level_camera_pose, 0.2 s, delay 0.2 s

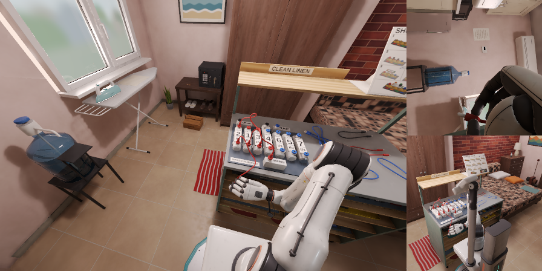R 178 787 400, -59 42 69, -78 -52 -34, 0, tips 24 51 154, 27 80 156, 9 61 97, -14 57 86, -30 57 77. Base. Head 14 43. Camera 1541, 0 69 73, 100 0 0
R544697350441542569422448466000t500500500i500500500m500500500r500500500l500500500 B500500500 E500500

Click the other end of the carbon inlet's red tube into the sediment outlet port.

R545692349441542569422448466000t503524487i504478486m500501494r500501496l500502496
